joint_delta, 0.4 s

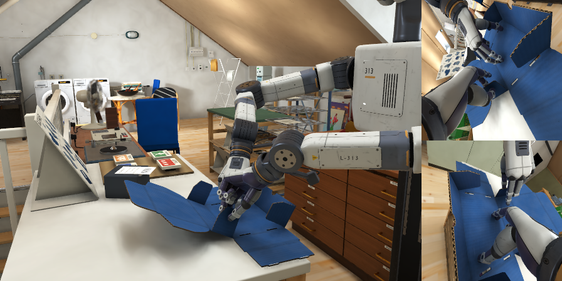R joints 75 34 -96 95 62 -40 22, 568 -39 865, 3 2 -100, 65 76 3, 96, tips 16 -10 122, 24 106 124, 7 106 126, -10 40 66, -21 39 60. L joints 70 37 -81 84 88 -40 -63, 652 95 905, 51 -1 -86, 2 100 0, 18, tips 17 -52 118, 21 -105 124, 4 -64 119, -10 -40 66, -21 -39 60. Torso joints 710. Base. Camera 969 810 1264, -34 -91 -22, -93 36 -3

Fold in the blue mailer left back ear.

R492493493483505498497500t502502500i500501500m497498501r500500500l500500501 L503528477555473519548485t500481488i500500500m500514493r500500500l500500500 B500500500
